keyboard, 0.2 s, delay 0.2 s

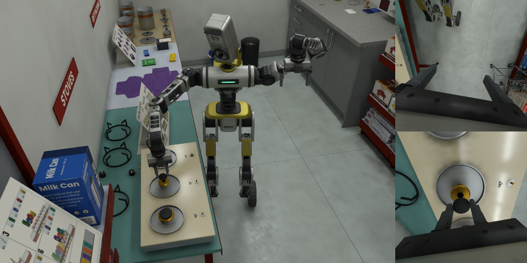R -241 1114 1119, 3 99 -12, 98 0 22, 38. L 411 794 1370, 0 100 0, 100 0 -6, 110. Base. Camera 1285, -4 61 79, 100 6 0

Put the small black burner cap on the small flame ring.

R> f6 w1 x10
